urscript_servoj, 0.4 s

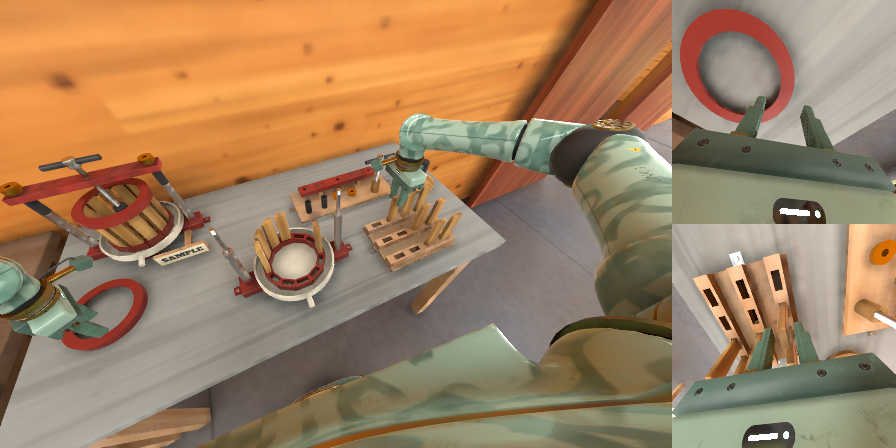R joints 86 51 -98 80 113 -88 -40, 528 -354 911, 0 0 -100, 99 10 0, 28. L joints 71 69 -88 92 103 -82 -7, 436 441 862, -1 1 -100, -81 -58 0, 50. Torso joints 359. Base. Camera 131 -24 1389, 59 -20 -78, -32 -95 0
servoj([1.5091, 0.8881, -1.7022, 1.3889, 1.9682, -1.5443, -0.7027]) # right
rq_move(189) # right
servoj([1.2350, 1.2054, -1.5415, 1.5983, 1.8010, -1.4277, -0.1173]) # left
rq_move(139) # left
set_torso([0.359])
set_base([0.000, 0.000, 0.0000])

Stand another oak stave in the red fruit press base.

servoj([1.4900, 0.8813, -1.7001, 1.3767, 1.9506, -1.5224, -0.7134]) # right
set_base([0.000, 0.000, -0.0001])
